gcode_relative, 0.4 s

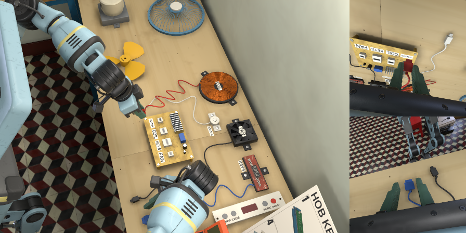R 495 -256 48, -64 13 -76, 19 98 0, 36. L 590 45 99, 36 -5 -93, 16 99 0, 19. Camera 382 -671 1139, 24 52 -82, 91 -42 0

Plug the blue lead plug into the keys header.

T1 G91 G1 X-0.1 Y-0.4 Z-2.7 A0.3 B0.3 C0.1 S35.6
T2 G91 G1 X21.3 Y-40.4 Z-11.9 A-2.5 B-16.2 C0.5 S0.0
